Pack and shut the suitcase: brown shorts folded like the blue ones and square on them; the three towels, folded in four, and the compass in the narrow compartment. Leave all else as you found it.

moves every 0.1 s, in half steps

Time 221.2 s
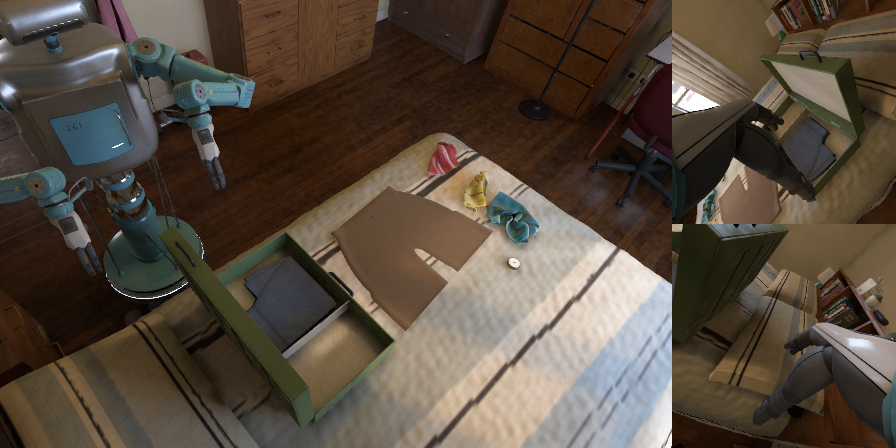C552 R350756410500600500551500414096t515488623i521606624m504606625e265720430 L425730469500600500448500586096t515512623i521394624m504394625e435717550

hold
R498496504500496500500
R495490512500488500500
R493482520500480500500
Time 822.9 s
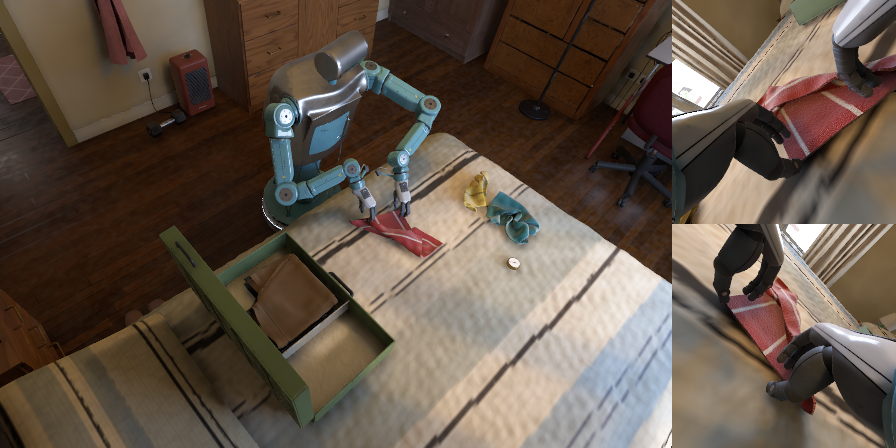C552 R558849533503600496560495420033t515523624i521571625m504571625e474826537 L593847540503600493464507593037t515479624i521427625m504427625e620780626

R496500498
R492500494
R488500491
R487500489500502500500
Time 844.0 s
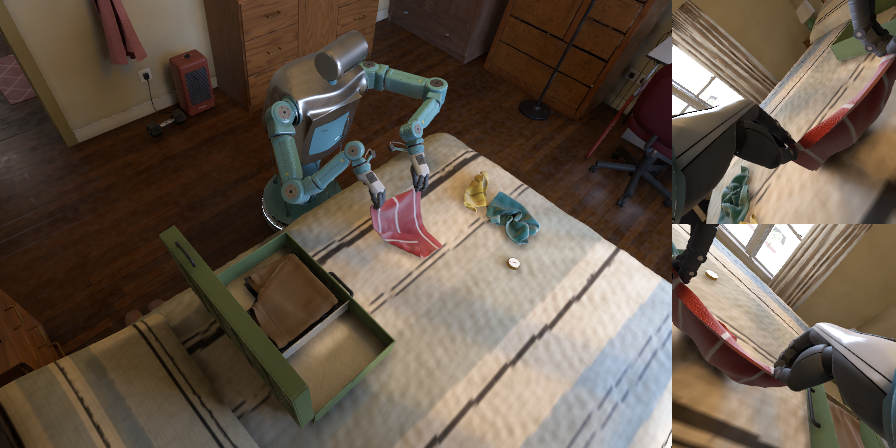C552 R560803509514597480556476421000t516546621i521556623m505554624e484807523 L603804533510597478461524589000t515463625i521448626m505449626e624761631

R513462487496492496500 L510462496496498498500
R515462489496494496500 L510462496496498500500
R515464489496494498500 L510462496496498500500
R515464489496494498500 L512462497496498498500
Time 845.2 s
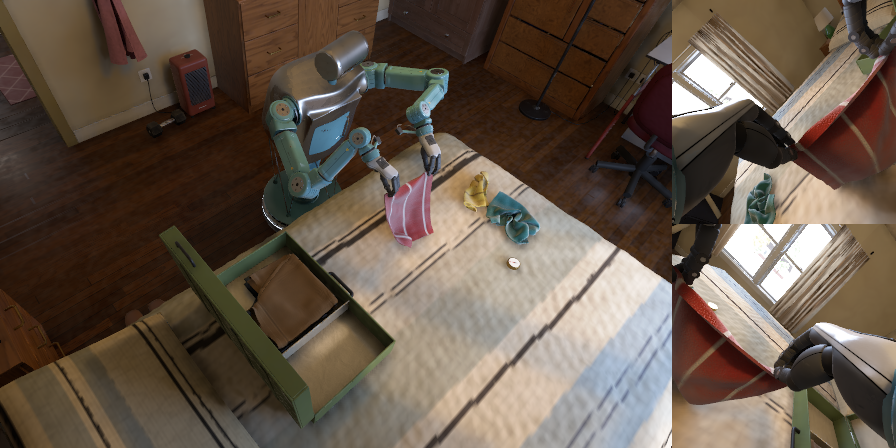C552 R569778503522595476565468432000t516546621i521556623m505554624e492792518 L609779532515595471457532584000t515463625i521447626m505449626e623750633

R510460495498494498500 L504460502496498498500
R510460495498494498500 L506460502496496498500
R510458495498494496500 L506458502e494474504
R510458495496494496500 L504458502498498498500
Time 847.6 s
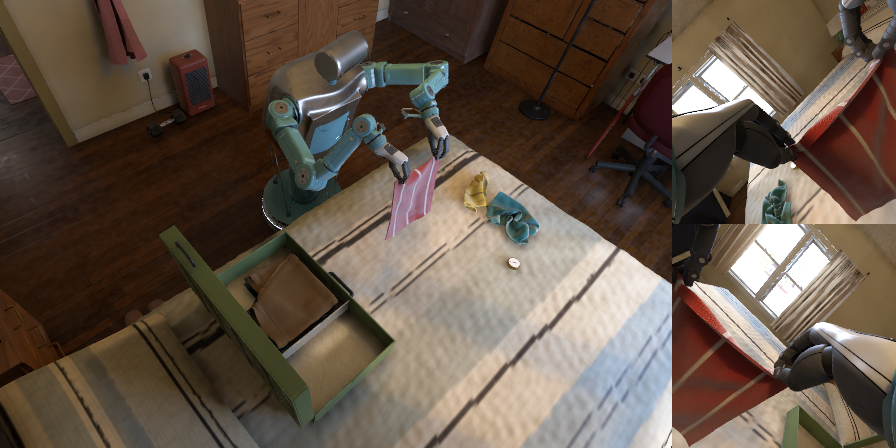C552 R574760500528593475570463439000t516546621i521556623m505554624e498780517 L611760533518593467455537581000t515463625i521448626m505449626e621742634

hold
hold
hold
hold
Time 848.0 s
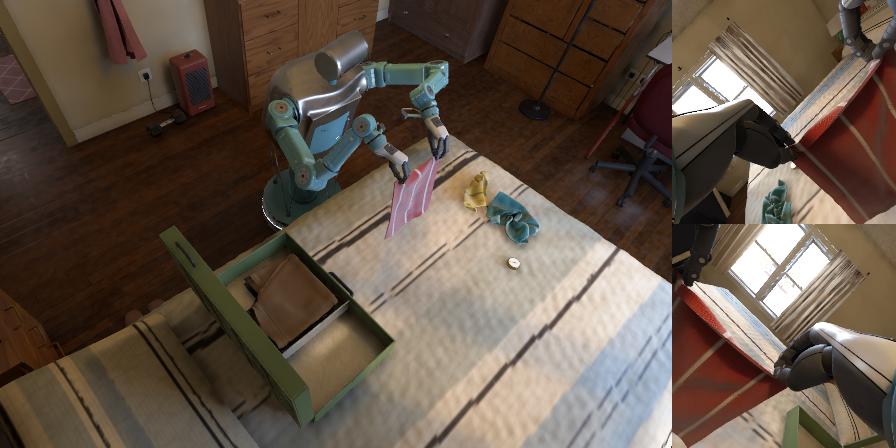C552 R574760500528593475570463439000t516546621i521556623m505554624e498780517 L611760533518593467455537581000t515463625i521448626m505449626e621742634

hold
hold
hold
hold
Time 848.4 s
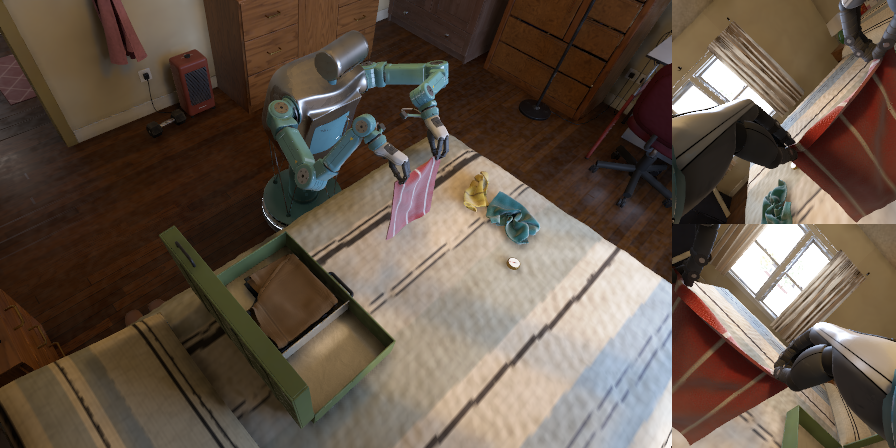C552 R574760500528593475570463439000t516546621i521556623m505554624e498780517 L611760533518593467455537581000t515463625i521448626m505449626e621742634

hold
hold
hold
hold
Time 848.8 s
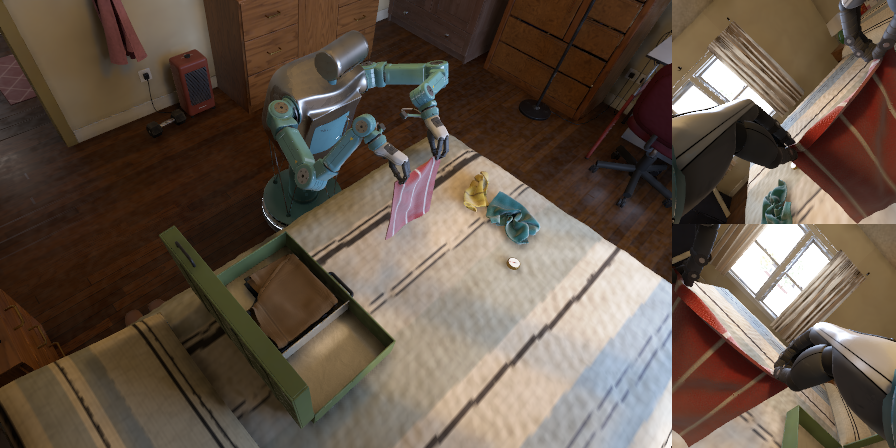C552 R574760500528593475570463439000t516546621i521556623m505554624e498780517 L611760533518593467455537581000t515463625i521448626m505449626e621742634

hold
hold
hold
R504500492 L504500492
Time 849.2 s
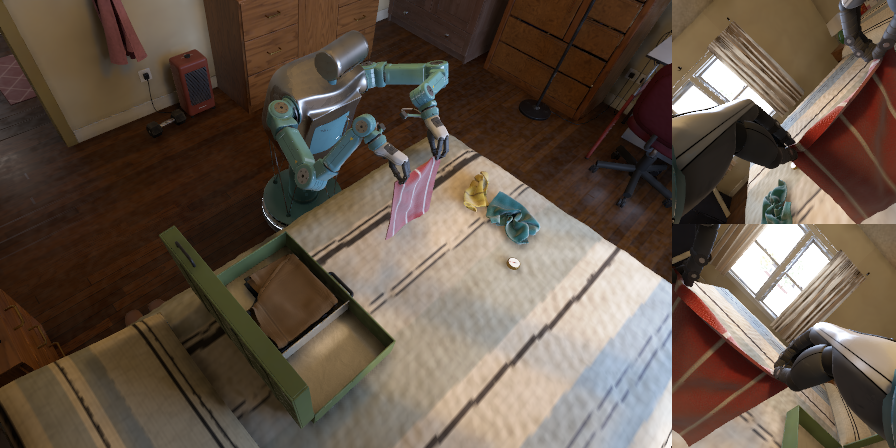C552 R574760500528593475570463439000t516546621i521556623m505554624e498780517 L611760533518593467455537581000t515463625i521448626m505449626e621742634

R509500484 L511500485
R515502475498500498500 L515500477498500498500
R519502471 L519498471
R520502469498498498500 L522498469498500498500
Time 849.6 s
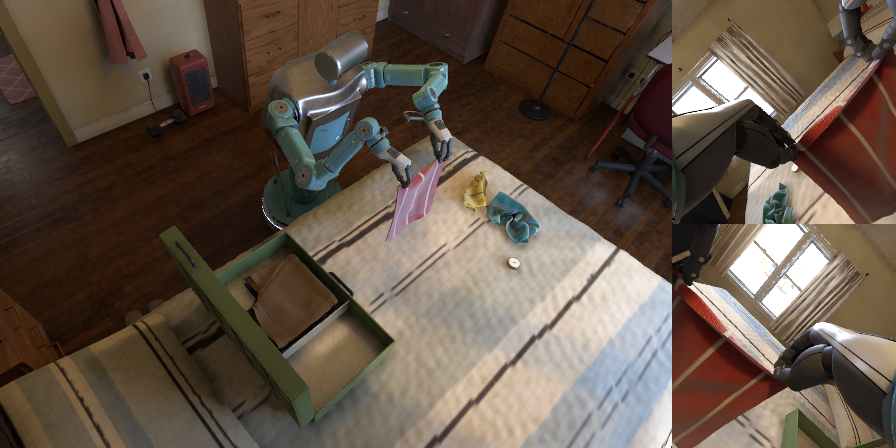C552 R576760497529592475570462439000t516546621i521556623m505554624e498780517 L613760529518592467455538581000t515463625i521448626m505449626e620743631

R520500467 L522500467498500498500
R520500467498500498500 L522500469
R522500467 L520500469498500498500e489500479
R522500469498500496500 L522500469496500498500e489498481
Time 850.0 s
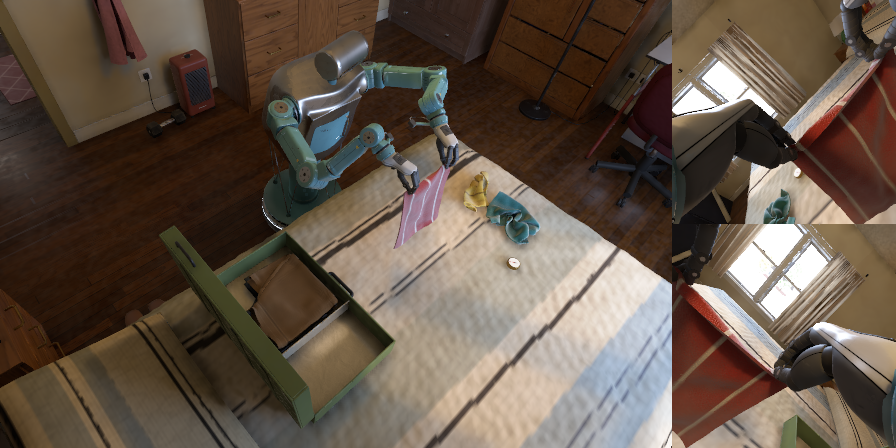C552 R581760489530592474570461440000t516546621i521556623m505554624e500778517 L619760522520592466455539580000t515463625i521447626m505449626e618743627

R522502469498500496500 L522502469
R520504469 L522504469
R522508469496500498500 L522508469496500498500
R522510469 L522510469
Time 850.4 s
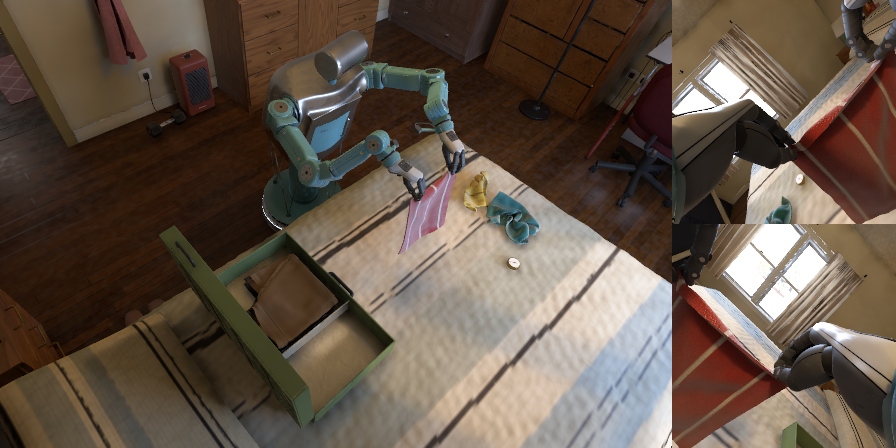C552 R585761483531591474569459441000t516546621i521556623m505554624e501777518 L623761516520591465456541580000t515463625i521447626m505449626e615745622

R521510471498500498500 L521510471
R521508471498500496500 L521508471498500498500
R521508471 L521510471496500498500
R517508477498500498500 L519508475
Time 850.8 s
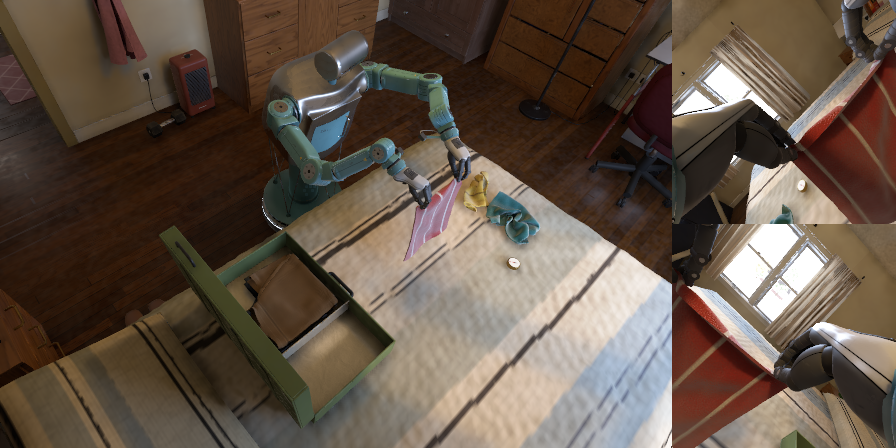C552 R590763476533590472569457441000t516546621i521556623m505554624e503776519 L628763509521590463456543579000t515463625i521447626m505449626e612747617

R513506483 L515506483
R506502490
L502500498
hold
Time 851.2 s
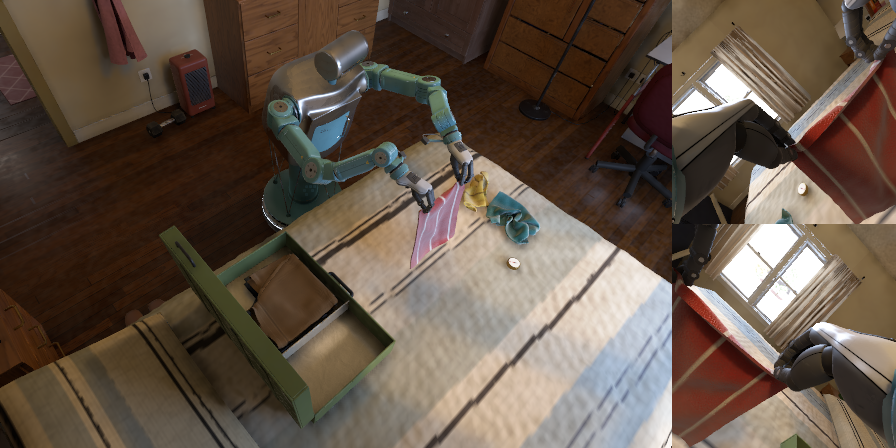C552 R592764473533590472569457442000t516546621i521556623m505554624e504775520 L630764506521590462456543579000t515463625i521447626m505449626e611748615

R500500500
hold
hold
hold
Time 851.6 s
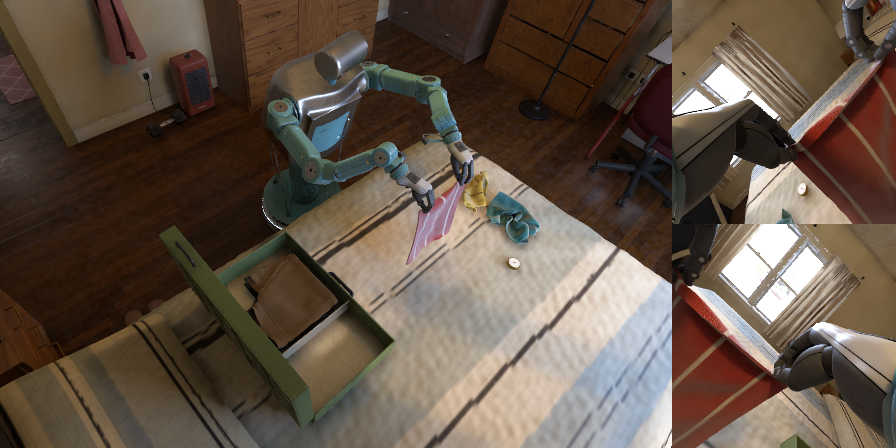C552 R592764473533590472568456442000t516546621i521556623m505554624e504775520 L630764506522590462456544579000t515463625i521447626m505449626e611748615

R500502502 L500502502
R496506506 L496508506
R489514511500502502500 L489516511502500502500
R483524519502502504500 L483524517504500502500
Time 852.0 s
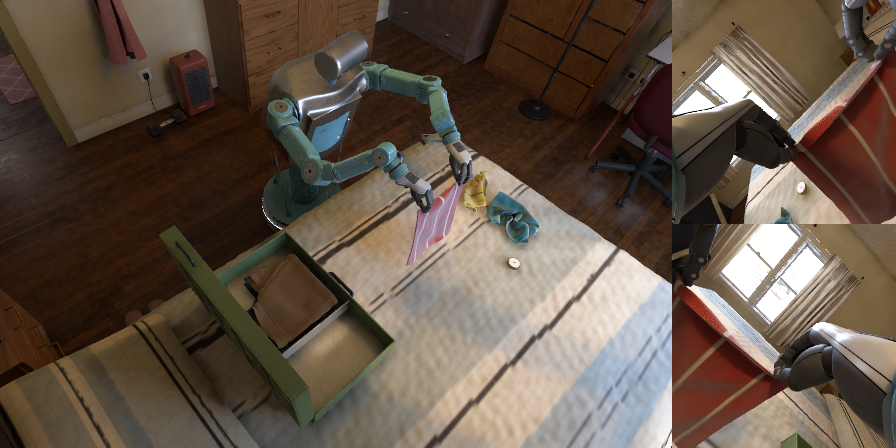C552 R591765474533590471568456442000t516546621i521556623m505554624e503777519 L629765507521590462456543579000t515463625i521447626m505449626e612749616

R481528525504500504500 L479528523504500502500
R477530527506500504500 L477530527504500502500e517498521
R477528527504500504500 L475528527506500504500e515500521
R476526531504500504500 L475524529506500504500e515502523
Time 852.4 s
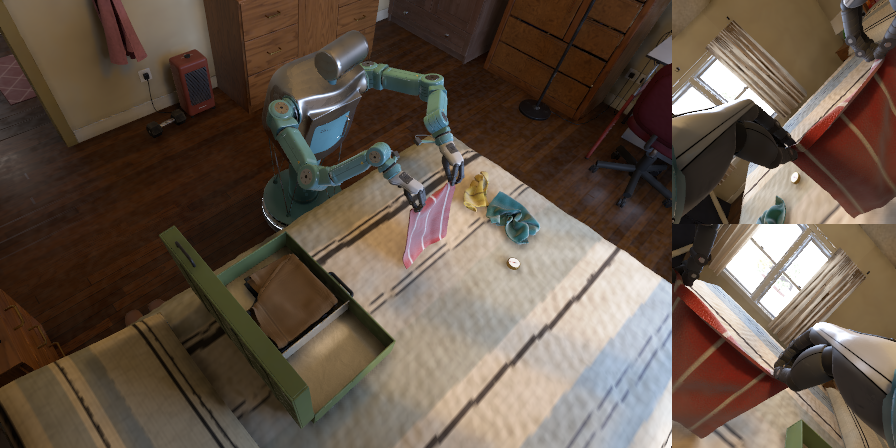C552 R586771480530592474569460440000t516546621i521556623m505554624e500783519 L624771513520592465455540580000t515463625i521448626m505449626e616749621

R476524531504500504500 L474524533506500504500
R474520533504500504500 L474520535506500502500
R474520533504500504500e480516495 L474520533506500502500
R474522533506500506500 L474522531506500502500
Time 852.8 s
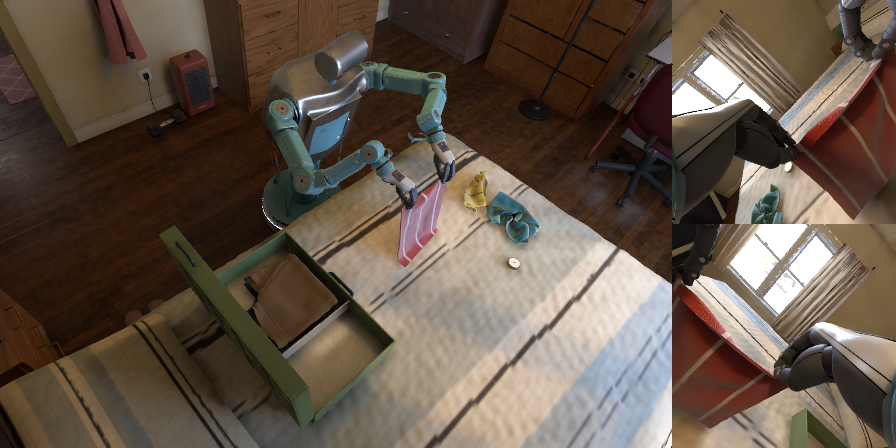C552 R582776486528593475570463439000t516546621i521556623m505554624e496788518 L619776519518593468454536581000t515463625i521448626m505449626e619750625

R474522533 L476522533506500504500
R474522533504500504500 L474520535
R474520533504500504500 L474520533504500502500
R476522533506500506500 L474524531506500502500
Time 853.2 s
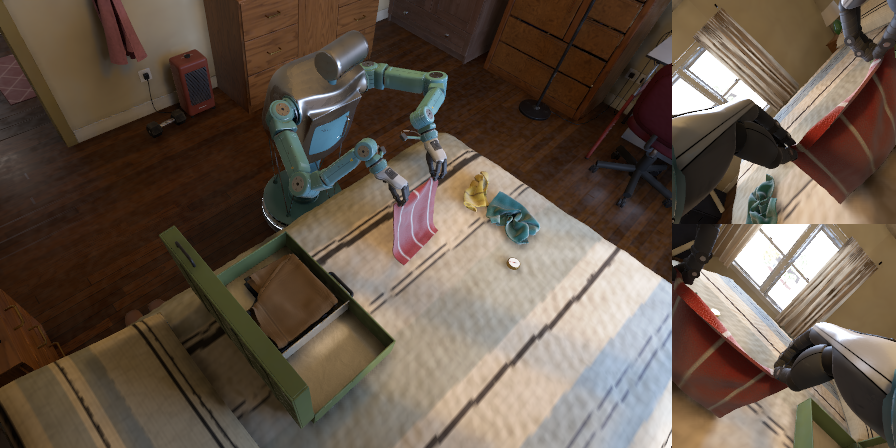C552 R576781493525594478571466438000t516546621i521556623m505554624e492793518 L614780526516594471454533582000t515463625i521448626m505449626e621751629

R478526531506500506500 L478526531508500504500
R479528529506500506500 L478528531508500504500e507500514
R479528529504500506500 L478528531506500504500e505498512
R478528531504500506500 L477528529506500504500
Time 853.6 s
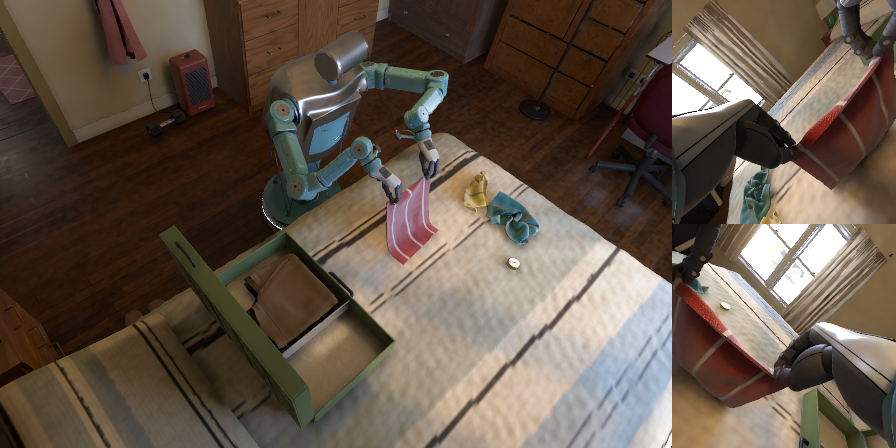C552 R571787501521596481572472437000t516546621i521556623m505554624e490797519 L608787534514596476453528584000t515463625i521448626m505449626e623752632

R478528531506500504500 L477528529506500504500
R479530529506500504500 L479530529508500502500
R479528529506500506500 L479530529508502502500
R478528531504500506500 L478528531506502504500
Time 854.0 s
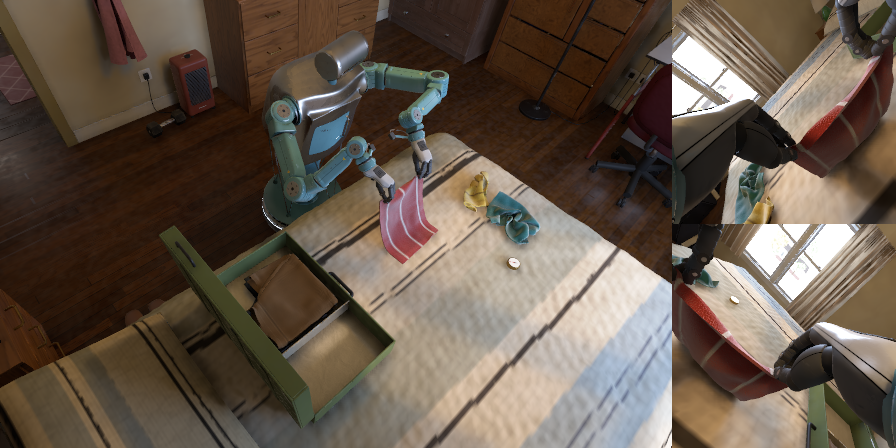C552 R566792507518597484573476436000t516546621i521556623m505554624e487801520 L604792539512597480452524585000t515463625i521448626m505449626e624754634

R478528531504500506500 L478528531506500504500
R479528529506500506500 L479528529506500504500
R479530529506500506500 L477528529508500502500
R479530529504500506500 L478528531506500502500
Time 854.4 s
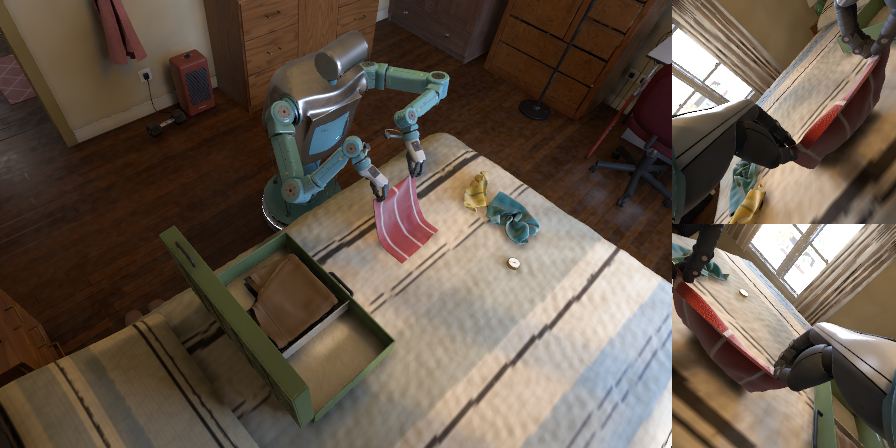C552 R561799514514598488574482435000t516546621i521556623m505554624e484805522 L598799547509598484452518586000t515463625i521448626m505449626e625756636

R478528531504500506500 L478528531506500504500e502504506
R478528531506500504500 L479530529508500504500
R479528529506500504500 L479528529508500504500
R479530529506500506500e480504497 L479530529508500504500
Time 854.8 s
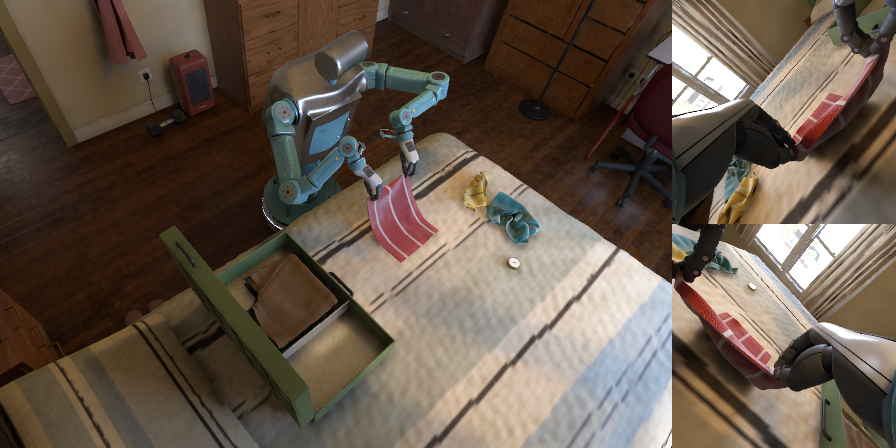C552 R556805521510599491575486435000t516546621i521556623m505554624e481809524 L594805553506599489452513587000t515463625i521448626m505449626e626758637

R479528529506500506500e477492489 L479530529508500504500
R479528529506500506500e475490487 L477528529508500502500
R479530529506500506500e477490489 L477528529508500504500
R479530529506500506500e479490489 L479530529508500504500
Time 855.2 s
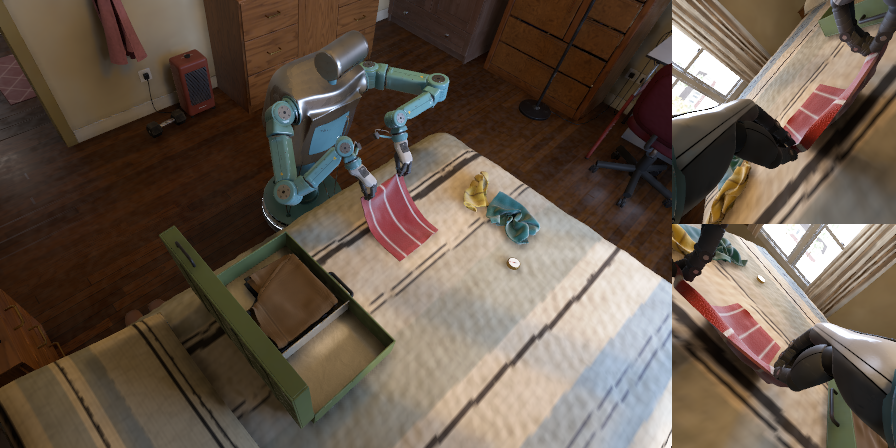C552 R552812527506600495575492434000t516546621i521556623m505554624e476808521 L589811560503600494451507587000t515463625i521448626m505449626e626760637

R479528529506498506500e480488491 L481530529508500504500
R479528529506498506500e480488491 L479528529508500504500
R479528529506500506500e482488491 L479528529506500504500
R478530531506500506500e484488491 L479530529508500504500
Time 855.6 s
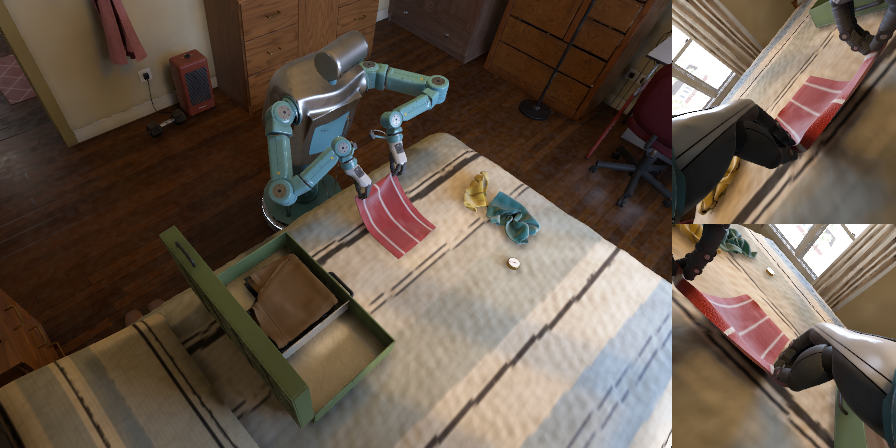C552 R547817533502600498576497435000t516546621i521556623m505554624e472806519 L585817565501600498451502587000t515463625i521448626m505449626e626763638

R479530529506500506500e484486491 L479530529508500502500
R479528529506500506500e486486491 L479528529508500502500
R481528527506500506500e488488493 L479528529506500504500
R483524523506500506500e492496498 L483524523506500504500
